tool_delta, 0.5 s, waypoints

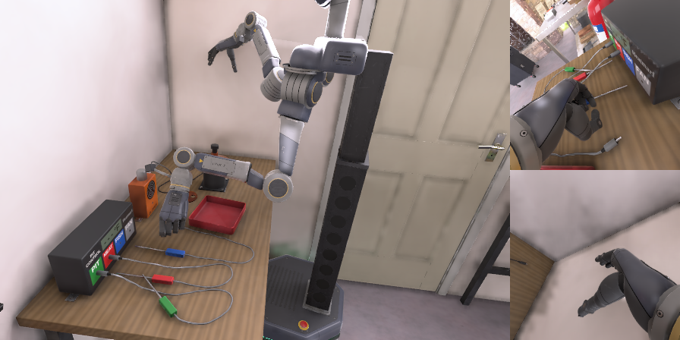R -131 166 1333, -9 93 35, -97 -17 20, 96, tips 15 -12 123, 21 106 124, 4 106 125, -13 107 122, -28 104 102. L -233 592 706, -14 99 0, -1 0 100, 0, tips 17 -37 106, 19 -58 107, 6 -44 72, -10 -40 64, -21 -39 57. Base. Camera 629, 3 45 89, 100 -7 0

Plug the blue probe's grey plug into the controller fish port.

R500499500501501501500 L494517501500500498513t500509501i499491500m500500503r500500502l500500502 B500500500
